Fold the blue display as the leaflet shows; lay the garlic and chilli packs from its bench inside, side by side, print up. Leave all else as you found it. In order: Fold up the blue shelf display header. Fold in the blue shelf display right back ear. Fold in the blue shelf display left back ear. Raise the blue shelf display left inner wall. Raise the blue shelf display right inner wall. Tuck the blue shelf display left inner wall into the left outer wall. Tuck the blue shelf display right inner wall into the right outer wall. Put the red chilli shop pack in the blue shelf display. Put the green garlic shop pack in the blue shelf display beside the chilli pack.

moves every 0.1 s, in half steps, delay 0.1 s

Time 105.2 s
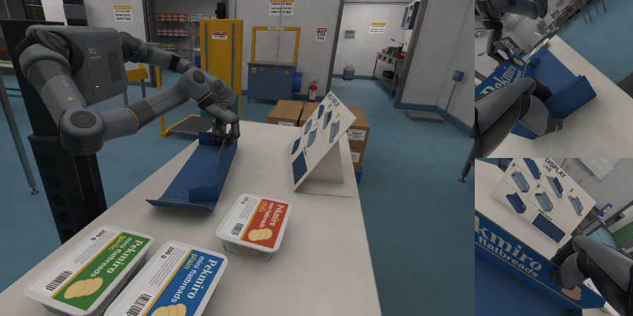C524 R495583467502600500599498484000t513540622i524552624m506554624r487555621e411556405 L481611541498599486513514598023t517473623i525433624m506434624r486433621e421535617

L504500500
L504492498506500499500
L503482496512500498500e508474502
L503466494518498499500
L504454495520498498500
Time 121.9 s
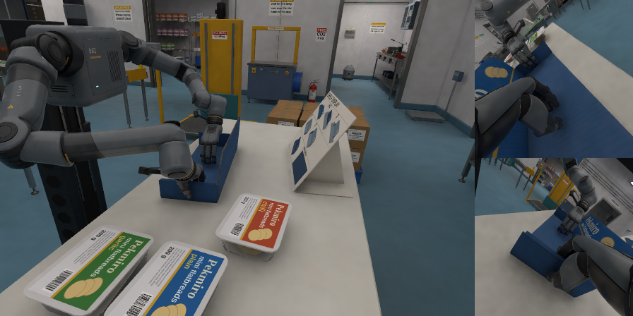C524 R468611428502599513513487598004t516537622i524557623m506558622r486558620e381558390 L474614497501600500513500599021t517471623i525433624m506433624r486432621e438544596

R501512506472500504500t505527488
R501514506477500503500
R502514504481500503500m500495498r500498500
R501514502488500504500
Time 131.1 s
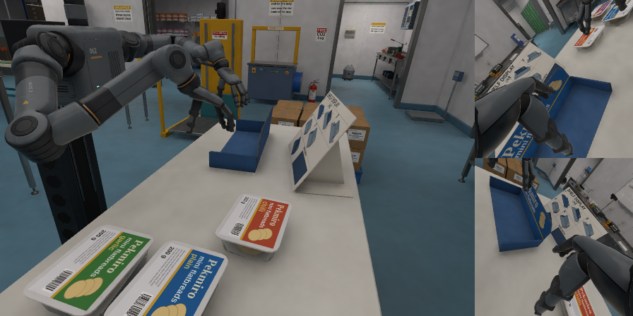C524 R482565446500600499589500546096t517487622i529604624m506607624r482606621e392556392 L493564530500600500426500567096t517512622i529394624m506393625r482393621e423512619

B534499469
R511506494 B545498459
B549498457
B545498461
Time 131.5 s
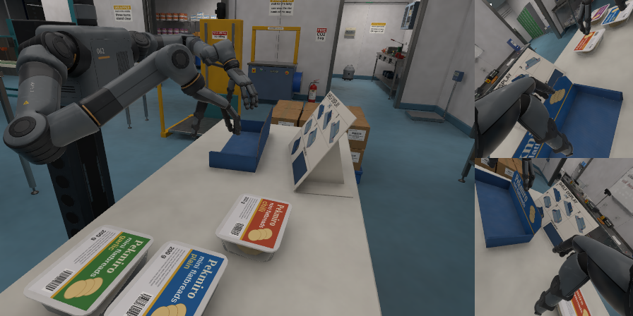C524 R489564434500600499592500539096t517487622i529604624m506607624r482606621e395556387 L507564518500600500431501573096t517512622i529394624m506393625r482393621e443512612

L495498498 B534499472
B517500486
R489492508 L487492509
hold
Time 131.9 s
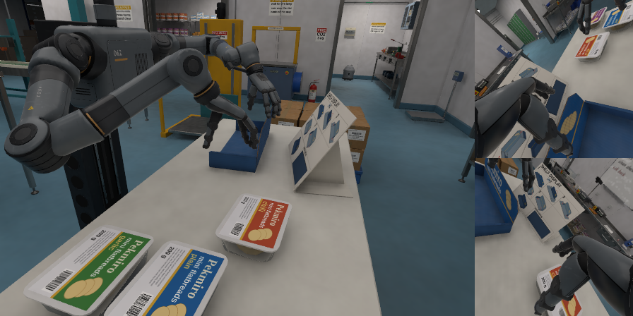C524 R498565418499600500595501531096t517487622i529604624m506607624r482606621e399556382 L523565500499600500438499579096t517512622i529394624m506393625r482393621e467512601

L494496506
hold
hold
hold
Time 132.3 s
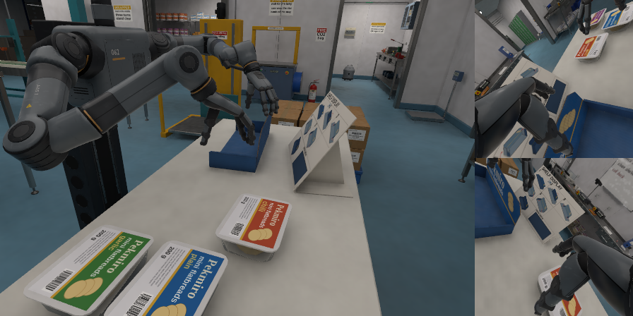C524 R496564420500600499595500531096t517487622i529604624m506607624r482606621e399556382 L521564502500600500438500579096t517512622i529394624m506393625r482393621e466512601

hold
R496496502
hold
hold
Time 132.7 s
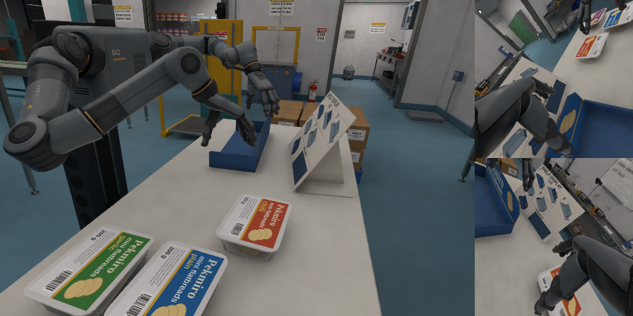C524 R497564420500600499595500531096t517487622i529604624m506607624r482606621e399556382 L522564501500600500438500579096t517512622i529394624m506393625r482393621e466512601

R502502499
hold
Lt511494502i501495498m500498500
Lt541470500i502485493m500489498r499495498
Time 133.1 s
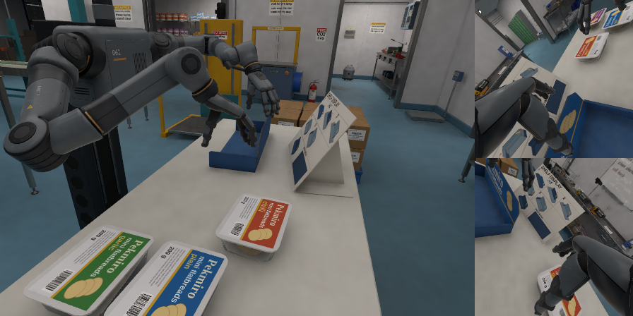C524 R497565420500600499595500531096t517487622i529604624m506607624r482606621e399556382 L522565501500600500438500579096t517512622i529394624m506393625r482393621e466512601

Lt559439485i503471481m500474492r499488495
Lt548415465i503471479m500465485r497472485
Lt507411453i503475478m500471485r497471481
Li502488487m500483488r498480485
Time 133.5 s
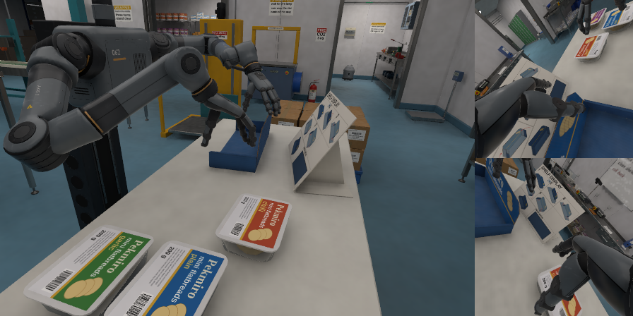C524 R497565420500600499595500531096t517487622i529604624m506607624r482606621e399556382 L522565501500600500438500579064t582444602i532366606m506363615r480373613e466512601

Li500497497m500491492r499491492
Lt488492498i499508508m500499499r499495495
Lt494508507i496534525m500526514r501513510
Lt490523512i493566529m500579513r506562518
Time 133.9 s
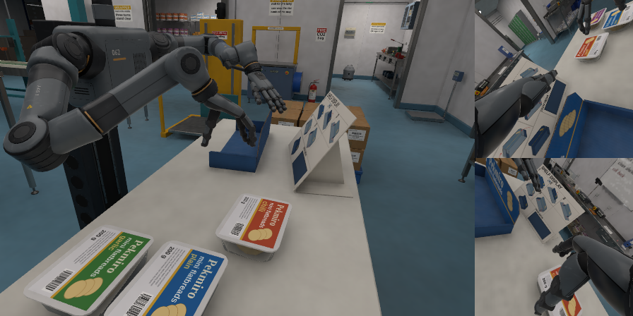C524 R497565420500600499595500531096t517487622i529604624m506607624r482606621e399556382 L522565501500600500438500579026t562400576i533363603m506352606r478358600e466512601

Lt480537511i492577518m500599476r508595491
Lt469546500i494563503m500575457r507583457
Lt473535495m500531460r503542450
Lt481522494i499516496
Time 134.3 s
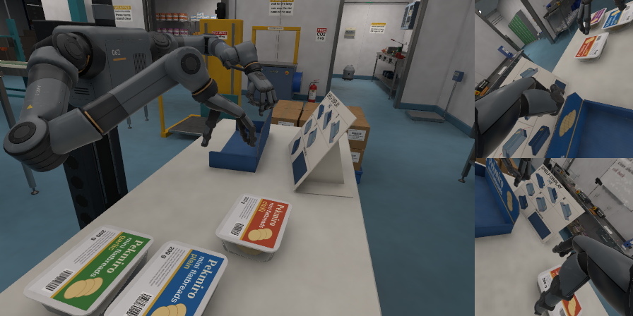C524 R497565420500600499595500531096t517487622i529604624m506607624r482606621e399556382 L522565501500600500438500579000t538440587i524445626m506454587r487457585e466512601

Lt489510496i500501500m500501494r500501491
Lt491504496m500500495r500500497
Rt505503501i500505498 Lt491503495i501492503r500500498
Rt532522502i501512495m500508499r500503499 Lt492503497i501491503m500500498
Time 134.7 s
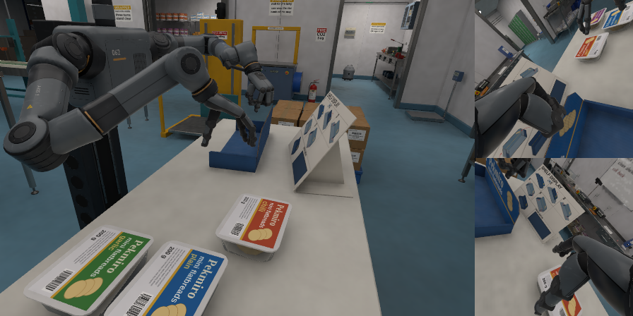C524 R497565420500600499595500531096t517487622i529604624m506607624r482606621e399556382 L522565501500600500438500579000t535453586i523461621m506456576r487460568e466512601

Rt556552491i503527485m500521495r499514495 Lt492503496
Rt555579471i504534476m500532488r498524489 Lt492503497i501489504
Rt521590455i503529476m500531484r497530481 Lt493503497
Rt488572459i502515485m500524483r498520486 Lt493504497
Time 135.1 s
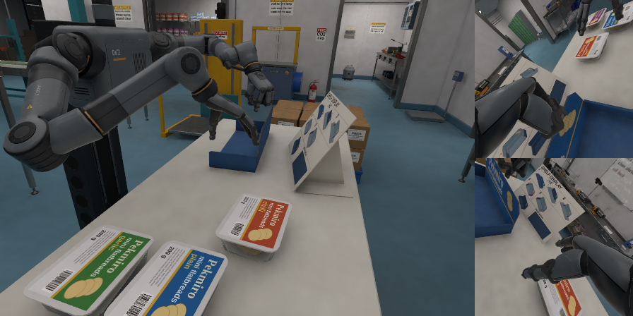C524 R497565420500600499595500531080t572531615i531628612m506627620r481619616e399556382 L522565501500600500438500579000t535455585i523462620m506456575r487460567e466512601

Rt477541476m500513489 Li501488505
Rt486513493i500497503m500504496 Lt493504496i501487505
Rt494496505i497476520m500479514r501493506 Lt493504497i501487505
Rt494480512i494445531m500433519r504455518
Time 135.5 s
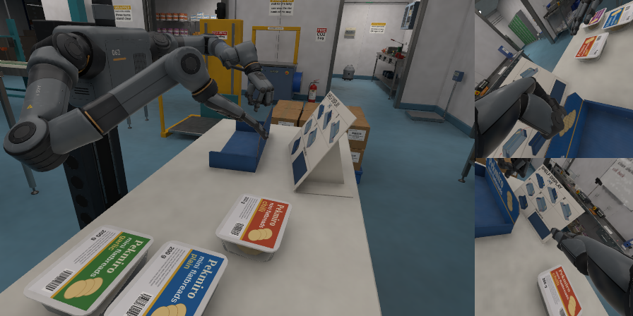C524 R497565420500600499595500531029t562601575i533642598m506651604r479639602e399556382 L522565501500600500438500579000t535455585i523462620m506456575r487460567e466512601

Rt484467513i492423524m500402489r508413500 Lt494503497i501489504
Rt472457504i493427508m500418461r507413464 Lt498501497
Rt468460496i496454497m500458456r504445452
Rt479475494r501483465 Lt500501498
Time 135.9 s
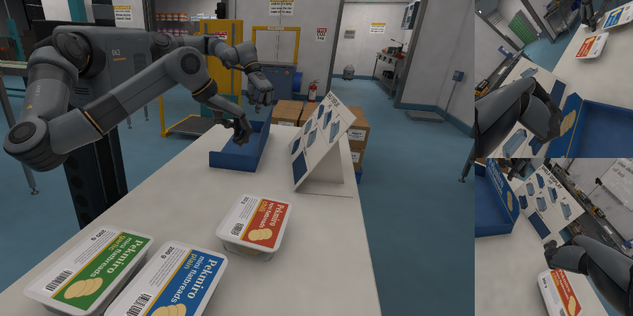C524 R497565420500600499595500531000t541564587i524559627m506548593r487546593e399556382 L522565501500600500438500579000t529459582i523453624m506456575r487460567e466512601

Rm500497493
Rt490493496i500505502m500499495r500499494
R500502491502502499500t491496494i501506502m500500496r500501495 L501502488497500499500t500500498
R501508477503504496500t491495495r500501496 L500508470495498498500
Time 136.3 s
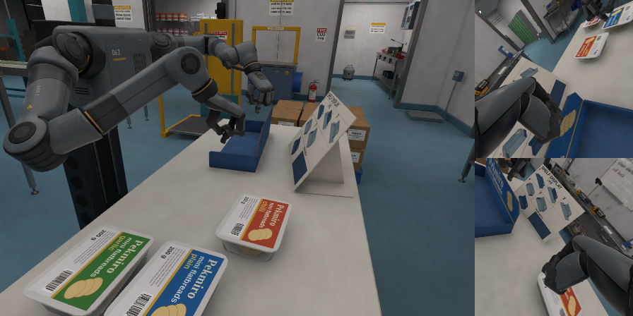C524 R497565420500600499595500531000t535548587i523536619m506543577r487539570e399556382 L522565501500600500438500579000t529459582i523453624m506456575r487460567e467513601

R503516460505506493500i501510504 L501516447492496498500
R505522443510508490500t492496494 L503522426487494498500
R506526431511510487500t492495496i501515508 L503526410485492497500i500497501
R504526427511512487500t493495494i501514507 L503526405484492495500
